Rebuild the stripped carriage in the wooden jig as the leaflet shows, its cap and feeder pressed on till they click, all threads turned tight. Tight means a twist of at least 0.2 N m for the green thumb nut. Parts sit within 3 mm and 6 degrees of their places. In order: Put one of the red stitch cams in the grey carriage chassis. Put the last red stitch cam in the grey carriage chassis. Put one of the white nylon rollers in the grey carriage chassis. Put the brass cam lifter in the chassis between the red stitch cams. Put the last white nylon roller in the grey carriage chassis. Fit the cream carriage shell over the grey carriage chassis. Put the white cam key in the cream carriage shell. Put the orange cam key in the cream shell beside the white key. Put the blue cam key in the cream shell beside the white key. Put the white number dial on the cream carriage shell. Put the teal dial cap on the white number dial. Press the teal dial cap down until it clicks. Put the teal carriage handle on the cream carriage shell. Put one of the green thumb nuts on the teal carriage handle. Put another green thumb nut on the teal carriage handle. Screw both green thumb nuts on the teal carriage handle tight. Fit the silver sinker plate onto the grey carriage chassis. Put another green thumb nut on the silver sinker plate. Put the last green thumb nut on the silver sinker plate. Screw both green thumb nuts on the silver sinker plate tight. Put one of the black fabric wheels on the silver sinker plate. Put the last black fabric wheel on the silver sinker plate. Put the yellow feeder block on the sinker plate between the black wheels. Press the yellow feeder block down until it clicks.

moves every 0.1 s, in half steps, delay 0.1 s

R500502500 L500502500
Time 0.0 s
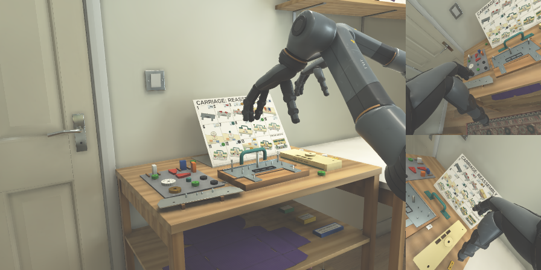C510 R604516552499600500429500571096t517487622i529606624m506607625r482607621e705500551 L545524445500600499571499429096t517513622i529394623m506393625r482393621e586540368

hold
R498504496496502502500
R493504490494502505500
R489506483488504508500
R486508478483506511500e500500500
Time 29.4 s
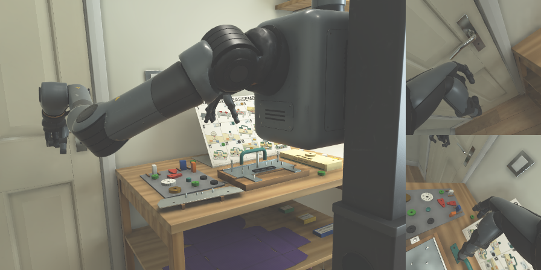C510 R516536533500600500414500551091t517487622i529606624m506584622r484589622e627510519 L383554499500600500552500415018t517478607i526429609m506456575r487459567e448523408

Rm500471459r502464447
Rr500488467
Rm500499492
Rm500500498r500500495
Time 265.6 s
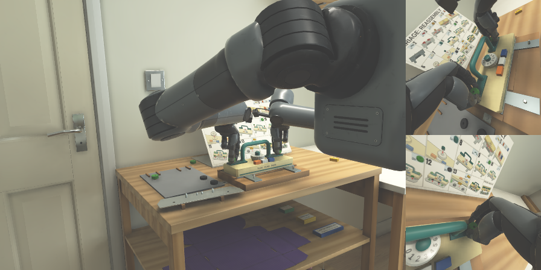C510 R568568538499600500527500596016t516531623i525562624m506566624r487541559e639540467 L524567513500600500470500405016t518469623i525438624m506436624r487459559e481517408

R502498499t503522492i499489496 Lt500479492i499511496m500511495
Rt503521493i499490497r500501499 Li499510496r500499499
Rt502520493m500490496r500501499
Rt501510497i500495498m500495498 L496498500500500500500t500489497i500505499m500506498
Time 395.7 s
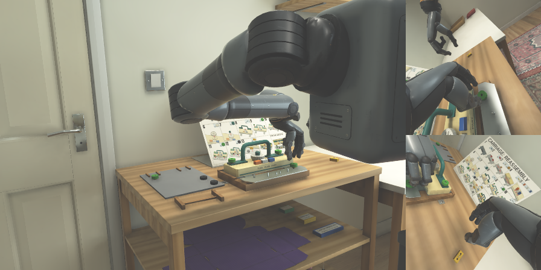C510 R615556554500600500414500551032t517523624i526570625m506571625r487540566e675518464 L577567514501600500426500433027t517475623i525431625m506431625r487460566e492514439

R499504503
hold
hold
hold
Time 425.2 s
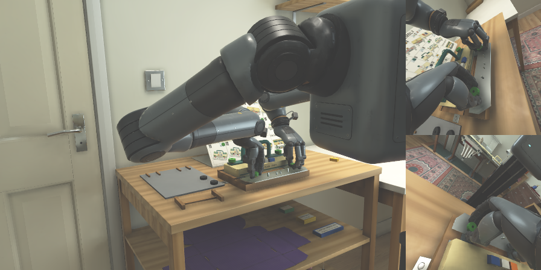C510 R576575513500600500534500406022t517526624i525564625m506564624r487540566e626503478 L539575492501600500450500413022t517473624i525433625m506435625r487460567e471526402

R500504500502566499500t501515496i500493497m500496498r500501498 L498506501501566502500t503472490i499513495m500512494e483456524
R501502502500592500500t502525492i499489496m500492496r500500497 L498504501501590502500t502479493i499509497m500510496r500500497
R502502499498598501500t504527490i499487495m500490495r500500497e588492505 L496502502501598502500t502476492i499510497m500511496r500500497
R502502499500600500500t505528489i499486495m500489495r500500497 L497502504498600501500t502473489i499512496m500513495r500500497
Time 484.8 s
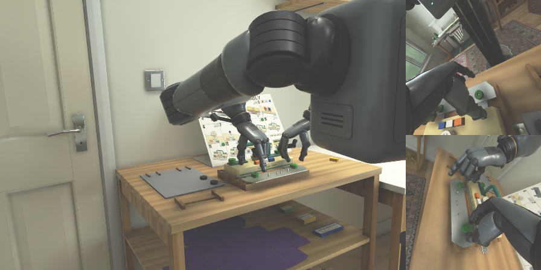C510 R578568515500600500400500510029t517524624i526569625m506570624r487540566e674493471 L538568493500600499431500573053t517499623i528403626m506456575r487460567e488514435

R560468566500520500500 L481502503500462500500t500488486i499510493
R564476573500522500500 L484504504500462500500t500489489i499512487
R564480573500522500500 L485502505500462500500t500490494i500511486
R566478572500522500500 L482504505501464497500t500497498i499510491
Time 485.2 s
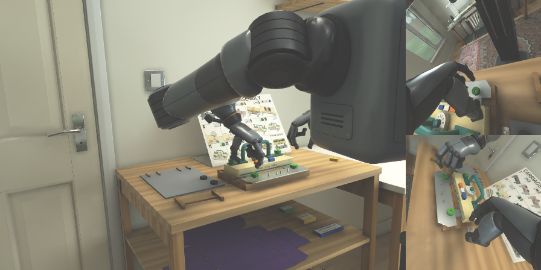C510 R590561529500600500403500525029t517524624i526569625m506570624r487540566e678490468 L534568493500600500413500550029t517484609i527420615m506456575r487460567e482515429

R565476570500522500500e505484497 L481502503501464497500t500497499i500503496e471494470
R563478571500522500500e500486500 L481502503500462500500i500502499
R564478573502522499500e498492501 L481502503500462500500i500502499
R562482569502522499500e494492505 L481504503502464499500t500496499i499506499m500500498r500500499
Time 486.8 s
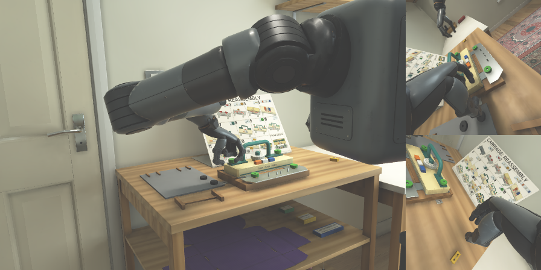C510 R615556556500600500414500551029t517524624i526569625m506570624r487540566e677490469 L518568496500600500418500443020t517479608i526428609m506456575r487460567e465513403

L484502504500462500500
L484502504500464500500
L483504502500464500500
L483504502502464499500
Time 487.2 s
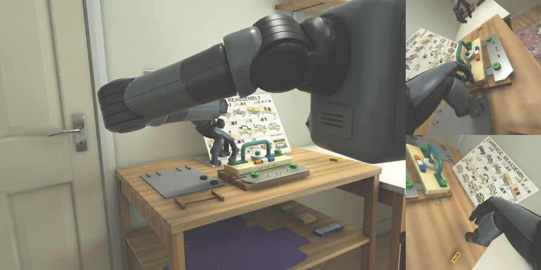C510 R615556556500600500414500551029t517524624i526569625m506570624r487540566e677489469 L515568497500600500434500424020t517479608i526428609m506456575r487460567e463511399

L483504502502462499500
L484504504500462500500
L484508504500464500500
L484512504500464500500
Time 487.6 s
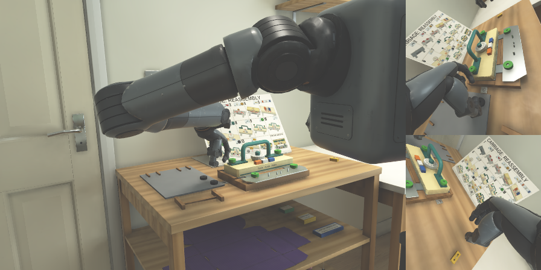C510 R615556556500600500414500551029t517524624i526569625m506570624r487540566e677489469 L511568498500600500461500408020t517479608i526428609m506456575r487460567e463513395

L484516504500462500500
L484522504500464500500
L487536502501470502500
L489550501501476502500
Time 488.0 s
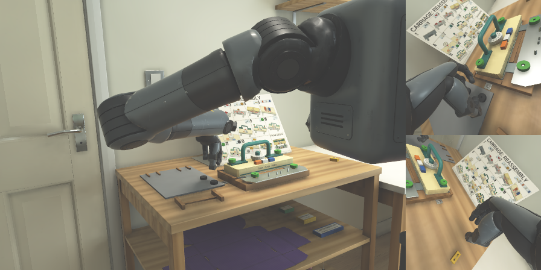C510 R615556556500600500414500551029t517524624i526569625m506570624r487540566e677489469 L507572499501600500488500401020t517479608i526428609m506456575r487460567e464518394

L494554501500486500500
L498546501
L500526500
L502510499
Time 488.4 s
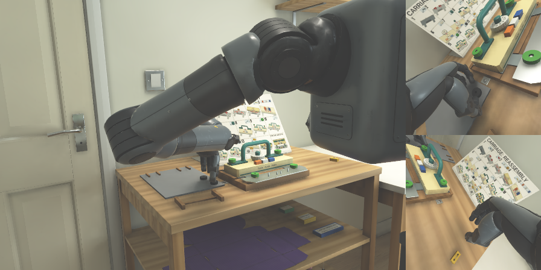C510 R615556556500600500414500551029t517524624i526569625m506570624r487540566e677489469 L506582499500600500497500400020t517479608i526428609m506456575r487460567e467525393

hold
hold
L496510500498498501500
L493518499e497494504
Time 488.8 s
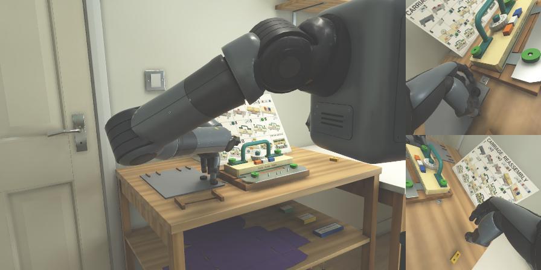C510 R615556556500600500414500551029t517524624i526569625m506570624r487540566e677489469 L506582499500600500497500400020t517479608i526428609m506456575r487460567e468525393

L496520500498498501500
L496516500
L499512498
L500506500
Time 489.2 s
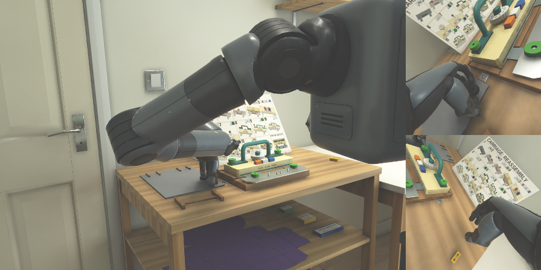C510 R615556556500600500414500551029t517524624i526569625m506570624r487540566e677489469 L505586499500600499498499400020t517479608i526428609m506456575r487460567e468526394

hold
Lt500501499
Lt500497500i500503500
Lt500495500i500505500
hold
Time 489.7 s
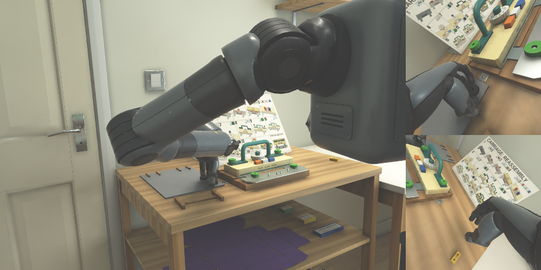C510 R615556556500600500414500551029t517524624i526569625m506570624r487540566e677489469 L505586499500600499498499400020t517479607i526429609m506456575r487460567e468526394

Li500505500
Lt500498500i500505500
Lt500498500i500505500
Lt500497500i500505500
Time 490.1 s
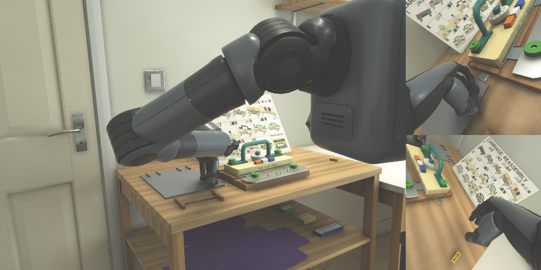C510 R615555556500600500414500551029t517524624i526569625m506570624r487540566e677489469 L505586499500600499498499400012t517474608i526435609m506456575r487460567e468526394

Lt500499499i500501499r500500499
Lt501496498i500504498m500500497r500500497
Lt501494498i500506497
Lm500500497r500500497
Lt500493498i499508497m500500497r500500497
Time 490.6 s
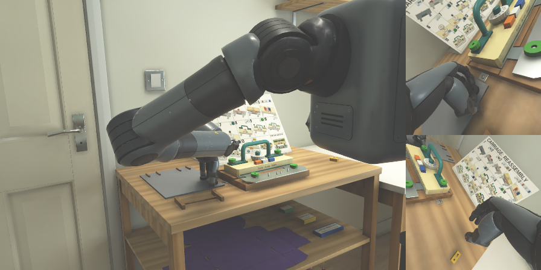C510 R615556556500600500414500551029t517524624i526569625m506570624r487540566e677489469 L505586499500600499498499400010t518473607i525436608m506456572r487460564e468526394

Lm500500497r500500497
Lm500500497r500500497
Lm500500497r500500497
L499502498
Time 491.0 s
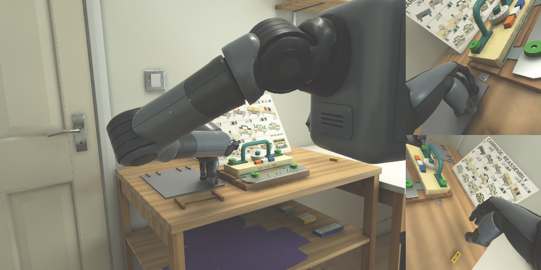C510 R615556556500600500414500551029t517524624i526569625m506570624r487540566e677489469 L505586499500600499498499400009t516472607i525437609m506456568r487460561e468526394

L499492498t502494498m500500497r500499497
L500478500
L501460502
L503448501m500499498r500499499
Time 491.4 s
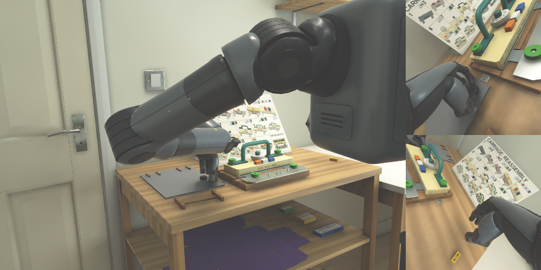C510 R615556556500600500414500551029t517524624i526569625m506570624r487540566e677489469 L505582499500600499498499400009t517472607i525437609m506456565r487459557e467525393

L513434500
L532430497500502500500
L564446494500506500500
L590472492500508500500
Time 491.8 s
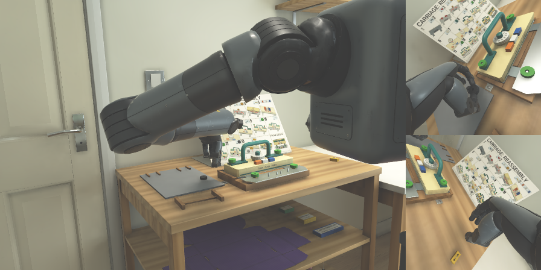C510 R615556556500600500414500551029t517524624i526569625m506570624r487540566e677489469 L508570498500600499497499400010t517472607i525437609m506455564r487458557e465520395

L603490490500508500500
L607498490500508500500e526526543
L609504490500510500500e531524547
L605506490502510499500e534526545
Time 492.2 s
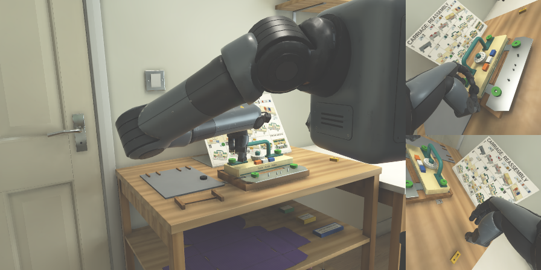C510 R615556556500600500414500551029t517524624i526569625m506570624r487540566e677489469 L532566496499600500491500400010t517472607i525437609m506455563r486458557e470525402

L587522490502508499500e533528535
L565538492500506500500
R500502500 L538544496
L515542499
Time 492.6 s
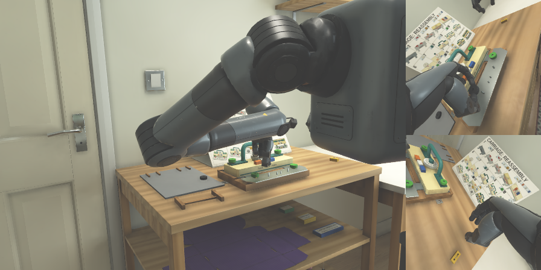C510 R615556556500600500414500551029t517524624i526569625m506570624r487540566e677490469 L549571494499600500485500401010t517472607i525437609m506455563r486458557e477531410

L502528499
hold
hold
hold
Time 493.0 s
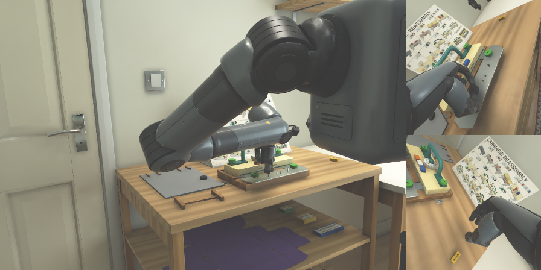C510 R615556556500600500414500551029t517524624i526569625m506570624r487540566e677490469 L550575494500600500485500401010t517472607i525437609m506455563r486458557e479534409

L498504501
L496506502
L496508502
L498508501
L500510500
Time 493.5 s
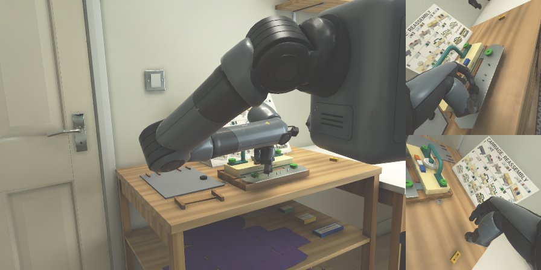C510 R615556556500600500414500551029t517524624i526569625m506570624r487540566e677490469 L549576495500600500485500401010t517472607i525437609m506455563r486458557e479534409

L502510499
L502510499
L500512500
L500514500
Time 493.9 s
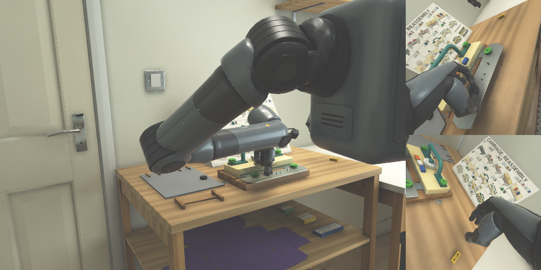C510 R615556556500600500414500551029t517524624i526569625m506570624r487540566e677490469 L549578495500600500485500401010t517472607i525437609m506455563r486458557e480535409

L500514500
L500510500
hold
hold
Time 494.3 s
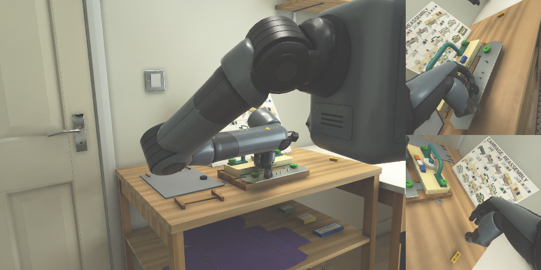C510 R615556556500600500414500551029t517524624i526569625m506570624r487540566e677490469 L549580495500600500485500401010t517472607i525437609m506455563r486458557e480535408

Lt501497499i499504498
Lt500500501i500501500
Lt500501500i500499500
Lt500502500i500498500
Lt500503500i500498500
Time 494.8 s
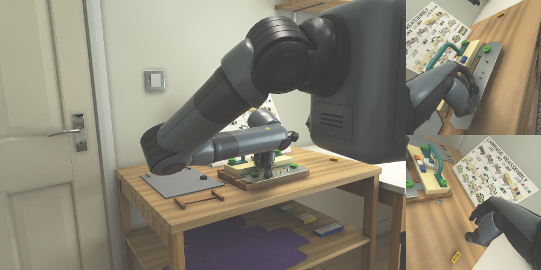C510 R615556556500600500414500551029t517524624i526569625m506570624r487540566e677490469 L549580495500600500485500401011t517473607i526436609m506455563r486458557e480535408

Lt500503500i500497500
Lt500506501i500494500m500501504r500501504
Lt501506501i501493501m500500506r500501505
Lm500500506r500501505
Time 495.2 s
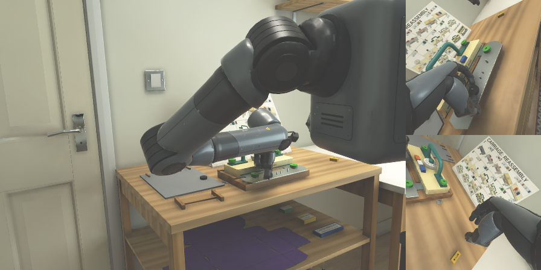C510 R615556556500600500414500551029t517524624i526569625m506570624r487540566e677490469 L549580495500600500485500401015t517475607i526434608m506455564r487458557e480535408

Lt501503501i501496501m500500506r500501505
Lt500500501i500499501m500501506r500501505
Lt500498500i500502500m500501504
Lt500495499i499506499m500500499r500500499
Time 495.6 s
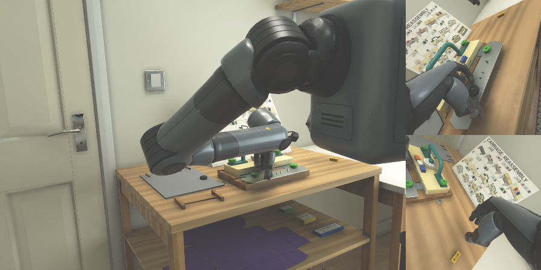C510 R615556556500600500414500551029t517524624i526569625m506570624r487540566e677490469 L549580495500600500485500401021t517480608i526428609m506456573r487460565e480535408

Lt500492498i499508497m500500497r500500497
Lm500500497
L500488500t500503501i500496502m500500503r500500503
L500462500i501494503
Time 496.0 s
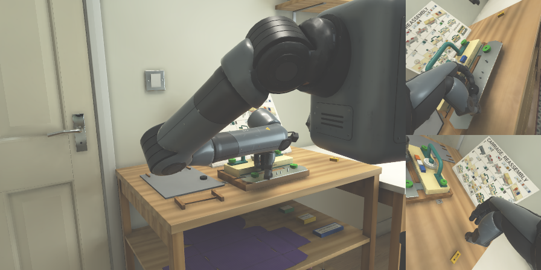C510 R615556556500600500414500551029t517524624i526569625m506570624r487540566e677490469 L549580495500600500486500401011t517473606i526435607m506456572r487460563e480535408

L500434500t500506502i501494502
L498416501t500502500i500498500e484464522
L480414505500498500500t500501500i500499500e480458517
L456426515500496500500e476458505
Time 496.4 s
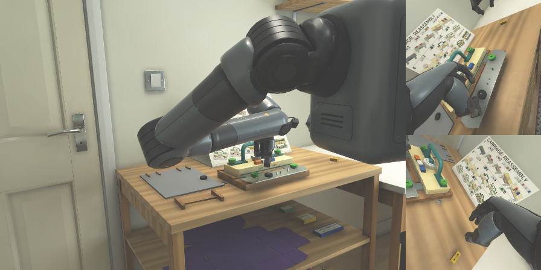C510 R615556556500600500414500551029t517524624i526569625m506570624r487540566e677490469 L549570495500600500485500401020t517479608i526429609m506456575r487460567e478531411

L431452524500494500500e471462492
L414482530500492500500
L404502533499492498500
L403508534499492498500
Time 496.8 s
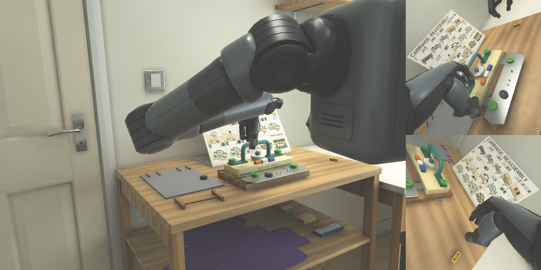C510 R615556556500600500414500551029t517524624i526569625m506570624r487540566e677490469 L536556499500600501489501401020t517479608i526428609m506456575r487460567e472524409

L403508534500490500500
L404508533501490502500
L404512531501492502500
L405520530500492500500
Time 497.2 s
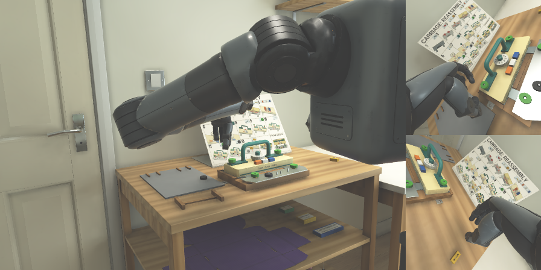C510 R615556556500600500414500551029t517524624i526569625m506570624r487540566e677490469 L517557506500600500495500400020t517479608i526428609m506456575r487460567e468520405

L420538527500492500500
L442566518
L469582509
L490582503e510522497
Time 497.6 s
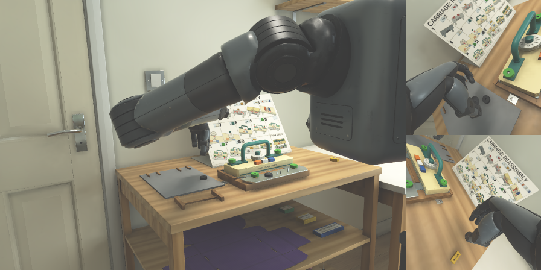C510 R615556556500600500414500551029t517524624i526569625m506570624r487540566e677490469 L499563512500600500501500400020t517479608i526428609m506456575r487460567e468520403

L500570500e510518497
L502554499
L501534497
L502516499
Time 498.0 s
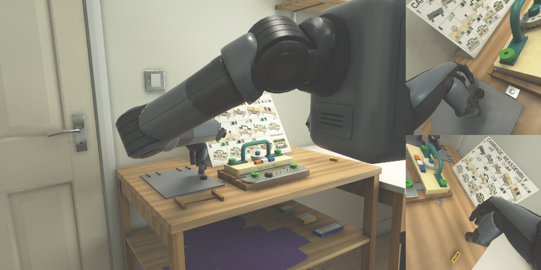C510 R615556556500600500414500551029t517524624i526569625m506570624r487540566e677489469 L496579513500600500501500400020t517479608i526428609m506456575r487460567e470525403

hold
hold
hold
L497510499500498500500
L496520500500496500500
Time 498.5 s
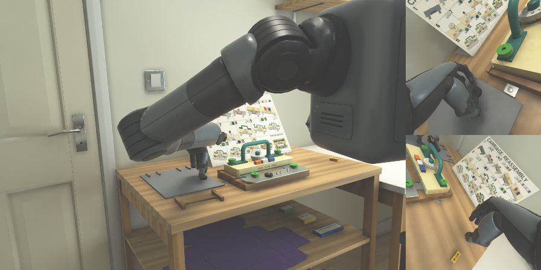C510 R615556556500600500414500551029t517524624i526569625m506570624r487540566e677489469 L497582513500600500501500400020t517479608i526428609m506456575r487460567e471526403

L498524501
L500520500
hold
hold
